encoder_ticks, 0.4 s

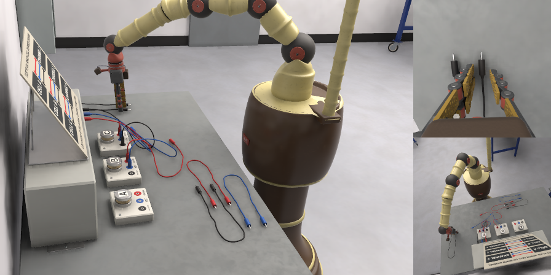R joints 30 46 40 40 -2 58 163, 655 -373 846, -9 2 -100, 21 98 0, 30. Torso joints 281. Base. Camera 927 1516 1736, -30 -83 -48, -95 30 8
2392,2576,2501,2504,2025,2710,3901,30,281,0,0,2048

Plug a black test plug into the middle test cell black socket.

2392,2583,2499,2501,2025,2708,3902,30,281,0,0,2048
